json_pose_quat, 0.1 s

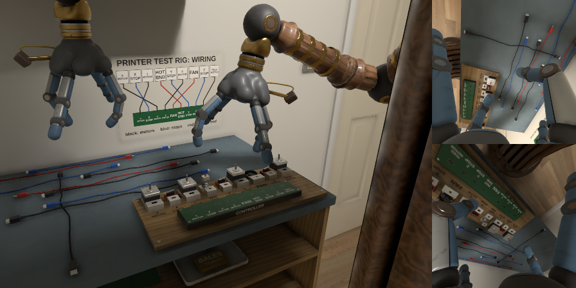R 432 19 175, -1 26 -96, 0 96 26, 150, tips 0 -85 179, 146 0 157, 0 85 179, -146 0 157. L 573 319 236, -1 0 -100, 50 87 0, 79, tips 0 49 179, 145 0 159, 0 -49 179, -146 0 157. Base. Camera -171 372 451, 82 -43 -37, -46 -89 1
{"right": {"position": [0.432, 0.019, 0.175], "rotation": [0.003, 0.000, -0.991, -0.133], "gripper": 0.150, "thumb": [0.000, -0.085, 0.179], "index": [0.146, 0.000, 0.157], "middle": [0.000, 0.085, 0.179], "ring": [-0.146, 0.000, 0.157]}, "left": {"position": [0.573, 0.319, 0.236], "rotation": [0.003, -0.259, -0.966, 0.000], "gripper": 0.079, "thumb": [0.000, 0.049, 0.179], "index": [0.145, 0.000, 0.159], "middle": [0.000, -0.049, 0.179], "ring": [-0.146, 0.000, 0.157]}, "base": [0.000, 0.000, 0.000]}

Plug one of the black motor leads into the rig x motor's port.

{"right": {"position": [0.431, 0.020, 0.176], "rotation": [0.002, 0.000, -0.991, -0.131], "index": [0.147, 0.000, 0.157], "ring": [-0.147, 0.000, 0.157]}, "left": {"position": [0.572, 0.320, 0.236], "rotation": [0.002, -0.259, -0.966, 0.002], "index": [0.146, 0.000, 0.158]}, "base": [0.009, -0.012, 0.009]}
